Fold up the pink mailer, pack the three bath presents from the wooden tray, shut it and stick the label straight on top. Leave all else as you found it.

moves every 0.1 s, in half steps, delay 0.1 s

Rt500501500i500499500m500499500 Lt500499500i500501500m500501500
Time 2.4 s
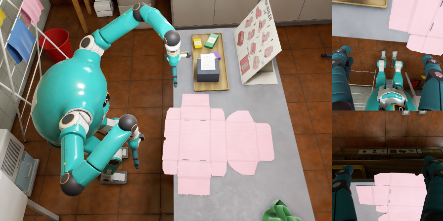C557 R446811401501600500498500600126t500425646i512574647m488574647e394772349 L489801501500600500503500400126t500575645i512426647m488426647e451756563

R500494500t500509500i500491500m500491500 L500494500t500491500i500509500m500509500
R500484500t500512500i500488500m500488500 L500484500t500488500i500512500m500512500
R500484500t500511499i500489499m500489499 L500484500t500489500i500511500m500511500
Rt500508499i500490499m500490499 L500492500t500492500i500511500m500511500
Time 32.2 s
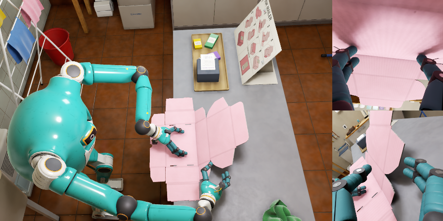C557 R531812372534534588576545453059t500461646i512538647m488538647e438803335 L495843423575567498497507600110t500564646i512437646m488437647e445801499

hold
hold
R471508509485490476500t500505500i500495500m500495500 L500508502t500500499
R442518519473482450500e446574470 L500504502
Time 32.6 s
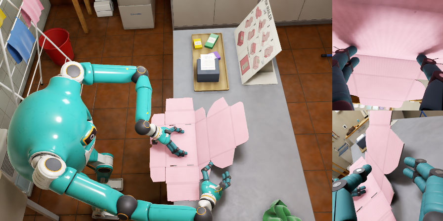C557 R529813373534535587580538453058t500462646i512537647m488537647e437806334 L495843423574567498497507600110t500564646i512437646m488437647e445801499

R424526522466476436500t500505500i500495500m500495500e433584465 L500498502498498501500
R420522523464472429500t500505500i500494500m500495500 L498494501
R415524526460468428500t500505500i500494500m500495500 L500488500t500500501i500500501
R413520526461464426500t500505499i500496499m500496499 L502484500i500499500
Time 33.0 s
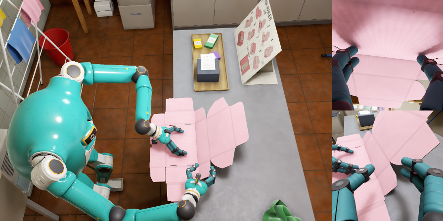C557 R513818378536542583593482468045t500469646i512530647m488531647e422822327 L495841423574567498496508600109t500564645i512438647m488437647e445800499

R414522524462464429500t500511497i500492498m500492498 L500486502501500504500
R416522522462462431500t500501500i500499500m500499500 L499486504501500511500
R420520523462462431500 L501482504501502515500
R422520524462460431500 L502482507501502519500
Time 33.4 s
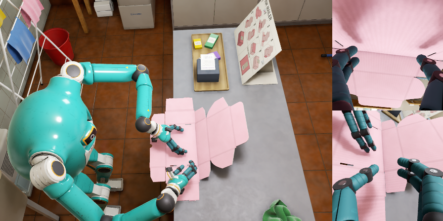C557 R495823383537547580574433506037t500473645i512527647m488527646e409831321 L495838424570572498496507600110t500564646i512437647m488437647e446797500

R424522522461458433500i500501500 L502486509501500521500
R429520521461458435500 L502490509501500521500
R433520520461458435500 L502492507501502521500
R435520521461456435500 L502496509503502521500
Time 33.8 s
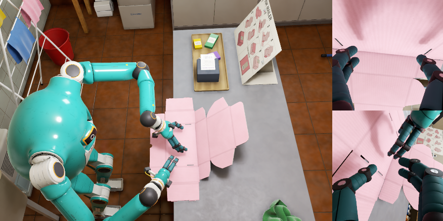C557 R480827388537553576526415546039t500471646i512528647m488528647e399833316 L495835426558581498496505600110t500564646i512437647m488437647e447794500

R437520521461454435500 L502498509503502521500
R441520520461452435500 L502500507501502521500
R446520520460452437500 L502500507501500521500
R450522520460452437500e480492481 L502502509501500521500
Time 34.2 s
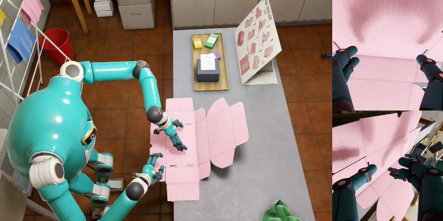C557 R467832392538558572468435569039t500471646i512528647m488528647e392832310 L495835428545590499497503600110t500564646i512437647m488437647e447792499

R456520520460450438500e486490482 L502504507501502521500
R460520521461450441500 L502506509501502521500
R466520520461448441500 L502504507501502521500
R469524519461446441500 L502508509501502521500
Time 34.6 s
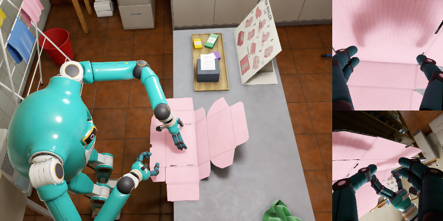C557 R458837397538563568423480561039t500471646i512528647m488528647e390829306 L495837429530595499498502600110t500564646i512437647m488437647e448790498

R474522520461446441500 L502506509501502521500
R479522519461446441500 L502506509501500521500
R483522518461444443500e521478491 L502504507501500521500
R489522518462444445500 L502504507501502521500
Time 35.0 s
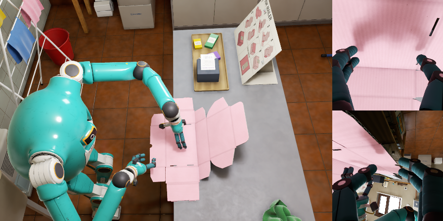C557 R454841401538567564408531522039t500471646i512528647m488528647e393824303 L495838431515599499498501600110t500564646i512437647m488437647e449789495

R493524519462444445500 L502504507501502521500
R498526518462442445500 L502504509501502521500
R501518515471456460500 L500502506500502516500
R500508506486480482500
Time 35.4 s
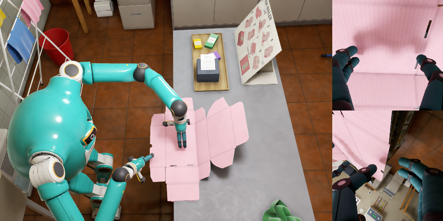C557 R453846404538570561425562475039t500471646i512528647m488528647e400819302 L495838433500600500500500600110t500564646i512437647m488437647e450788491

hold
hold
hold
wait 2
R500498500 L501502502
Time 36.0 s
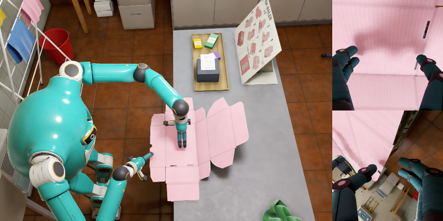C557 R453846404538570561427563473039t500471646i512528647m488528647e400818302 L495839433500600500500500600110t500564646i512437647m488437647e450788491

hold
hold
R504500499 L500502500
R521504497 L500516500
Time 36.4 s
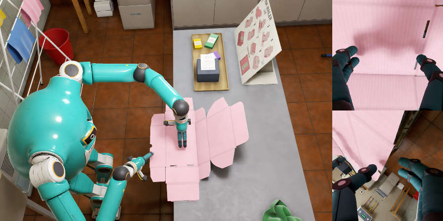C557 R453846404538570561427563473039t500471646i512528647m488528647e401818302 L495839433500600500500500600110t500564646i512437647m488437647e450788491

R538506495 L502532499502500500500
R547508495e515500508 L502534499
R547504495e518498509 L500524498
R530484497501506515500e531488510 L500518502
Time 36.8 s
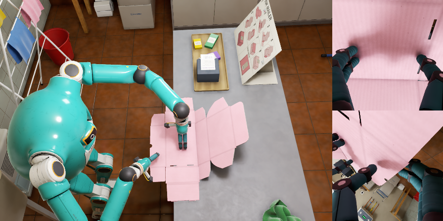C557 R462847403538570561427563473039t500471646i512528647m488528647e404817304 L496843433500600499500501600109t500564646i512438647m488438647e449791491

R516462496499514531500
R517452496496520540500
R527452498493524544500 Li500499500m500499500
R533454498489524543500m500496499
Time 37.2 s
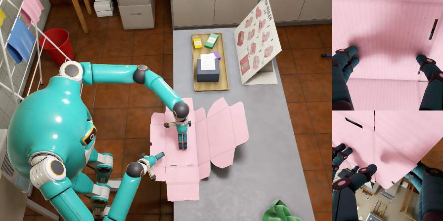C557 R466839402526579555410541484042t500471646i512528647m488533647e415811308 L496843433500600499500501600109t500564646i512437646m488437646e449791491

R539458499486524538500m500494499
R546464499484522533500m500492499 Lt500500499
R551472500483520529500m500491498
R557482502484516525500m500491498
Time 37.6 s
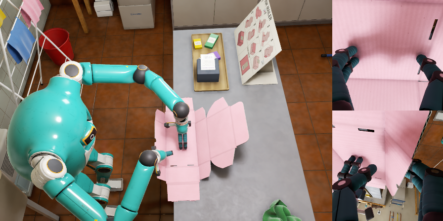C557 R474831402513589543401515497043t500471646i512530647m488532647e429803317 L496844433500600499499501600110t500564645i512437646m488437646e449791491

R559490502487512519500i500497499m500491498
R560498500492506515500m500491498
R557506502496502509500i500496499 Lt500501501i500500501
R549512502499500506500m500492499 Lm500500501
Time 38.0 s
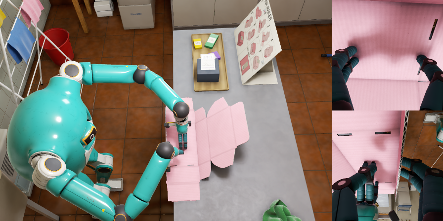C557 R485830402503593537400503501041t500471646i512531647m488528646e437798326 L496844433500600499499501600110t500564645i512437646m488437646e449791491

R539514501499498504500i500495499
R525510500i500494499
R511506499500500498500m500496499
R499502498i500493499m500498500
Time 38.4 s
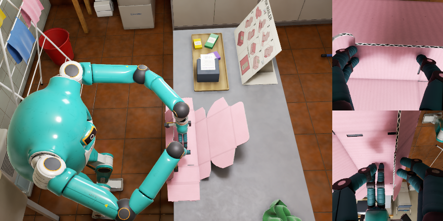C557 R489832402501593537400501500039t500471646i512530647m488524646e439797329 L496843433500600499499501600110t500564646i512437647m488437647e449791491

R488500497499502496500m500499500
R468494496500502494500m500501500
R452486494500504492500i500494499
R459464492501508496500m500502500
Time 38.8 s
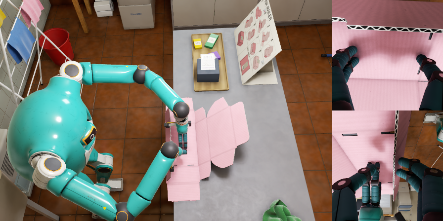C557 R483829402505593537400505502037t500471646i512526646m488525646e436798324 L496843433500600499499501600110t500564646i512437647m488437647e449791491

R475450484505514503500i500497500m500502501 Lt500501499
R481460460516536518500
R477482435527558533500i500499500m500502501
R475490420533568543500i500503500 Li500501500
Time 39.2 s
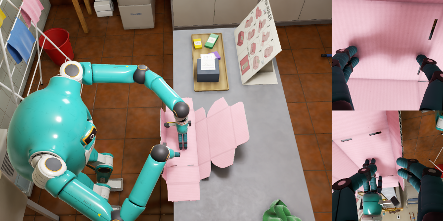C557 R477821394506589546404491528037t500471646i512524646m488527647e429798315 L496843433500600498499502600110t500564645i512437647m488437647e449791491

R475492420532566547500i500504500m500501500 Lm500500499
R475494426533564551500
R476500432532562555500 L498516501
R477508443531558557500
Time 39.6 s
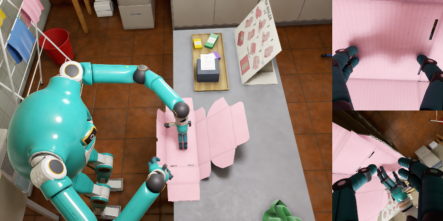C557 R471820378503576565438451561039t500471646i512527646m488528647e413802300 L496844433500600498499502600110t500564645i512437646m488437646e449791491

R478518455530556561500
R479534478531552565500 Lt500501501m500500501
R483544496530546563500
R489532501519528540500
